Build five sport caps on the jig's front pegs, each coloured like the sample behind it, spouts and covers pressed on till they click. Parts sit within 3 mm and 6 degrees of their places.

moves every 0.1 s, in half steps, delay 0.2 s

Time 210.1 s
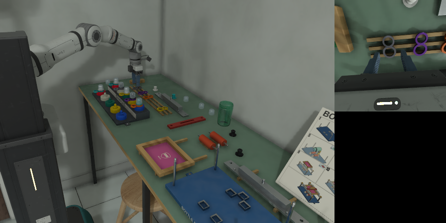C528 R458657633500600500550500413048e413569556

hold
R497506500
R492518499
R490528501
R493530501
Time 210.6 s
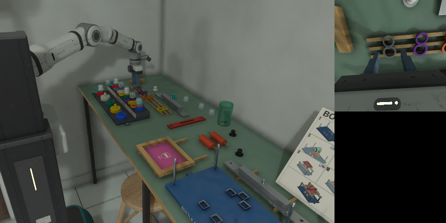C528 R457658633500600501549500413048e413569556

R498524501
R500516500
R500508500
hold
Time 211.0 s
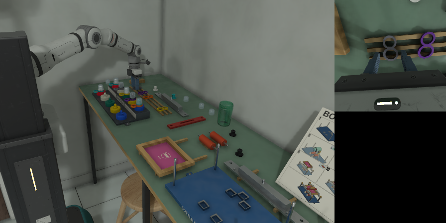C528 R456663633500600500549500413048e413572557

hold
R500500500500500500483
hold
hold
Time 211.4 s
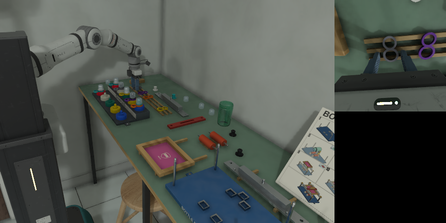C528 R456664633500600500549500413047e413572557

hold
hold
hold
R500500500500500500496
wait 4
R499474498498488501500
R497446497498470501500
